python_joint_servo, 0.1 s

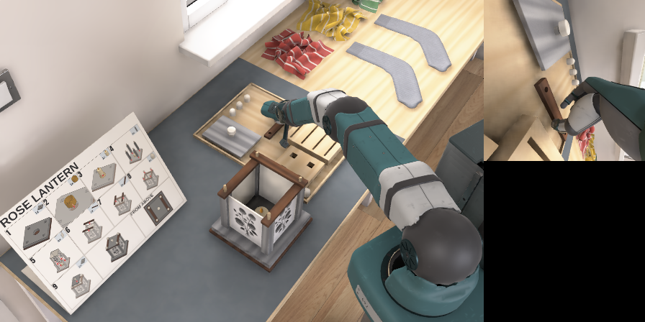R joints 106 94 44 -6 -49, -167 -721 23, -53 -20 -83, 35 -94 0, 16, tips 15 25 124, 15 68 126, 6 44 74. Torso joints 780. Base. Camera 526 185 1197, -33 -54 -77, -85 53 -1
arm.servo_j([1.856, 1.637, 0.765, -0.109, -0.849])
arm.gripper.move(0.016)
arm.move_thumb(0.015, 0.025, 0.124)
arm.move_index(0.015, 0.068, 0.126)
arm.move_middle(0.006, 0.044, 0.074)
torso.move(0.780)
base.move(0.000, 0.000, 0.000)

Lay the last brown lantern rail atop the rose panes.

arm.servo_j([1.852, 1.645, 0.746, -0.102, -0.845])
arm.move_thumb(0.015, 0.026, 0.124)
arm.move_index(0.015, 0.069, 0.126)
arm.move_middle(0.006, 0.043, 0.074)
